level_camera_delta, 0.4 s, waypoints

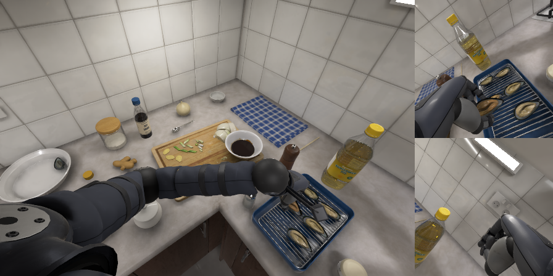R 524 333 265, 24 91 32, 56 -40 73, 0, tips 21 44 80, 17 48 125, 6 44 74, -10 40 66, -22 39 60. L 238 528 256, 10 99 -8, -79 3 -61, 19, tips 16 -23 124, 15 -69 125, 6 -44 67, -10 -41 60, -22 -41 54. Base. Head 25 46. Camera 649, 0 72 70, 100 0 0

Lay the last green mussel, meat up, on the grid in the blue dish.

R500500500t500500500i500499500m500500501r500500500l500500500 L488555497500509499485t500495499i501504499m500500500r500500500l501500500 B500500500 E500500
